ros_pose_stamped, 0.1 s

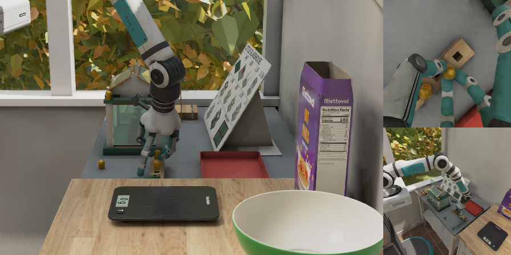R 595 -110 49, -14 30 -94, 99 0 -15, 13, tips 0 -14 145, 89 -28 145, 10 13 146, -7 11 146, -89 -29 145. Base. Camera 809 -1714 594, -7 96 -28, 100 8 1
pose: {position: {x: 0.5948, y: -0.1101, z: 0.0487}, orientation: {x: -0.704, y: -0.691, z: -0.054, w: 0.158}}
gripper: {position: 0.0126}
thumb: {thumb_x: 0.0000, thumb_y: -0.0139, thumb_z: 0.1447}
index: {index_x: 0.0887, index_y: -0.0285, index_z: 0.1450}
middle: {middle_x: 0.0099, middle_y: 0.0131, middle_z: 0.1461}
ring: {ring_x: -0.0070, ring_y: 0.0105, ring_z: 0.1455}
little: {little_x: -0.0893, little_y: -0.0288, little_z: 0.1453}
base: {forward: 0.0000, left: 0.0000, turn_left: 0.000}

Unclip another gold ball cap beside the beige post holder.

pose: {position: {x: 0.5950, y: -0.1098, z: 0.0406}, orientation: {x: -0.704, y: -0.691, z: -0.051, w: 0.153}}
gripper: {position: 0.0000}
thumb: {thumb_x: 0.0010, thumb_y: -0.0009, thumb_z: 0.1367}
index: {index_x: 0.0888, index_y: -0.0285, index_z: 0.1449}
middle: {middle_x: 0.0009, middle_y: -0.0019, middle_z: 0.1361}
ring: {ring_x: -0.0021, ring_y: 0.0055, ring_z: 0.1415}
little: {little_x: -0.0890, little_y: -0.0286, little_z: 0.1455}
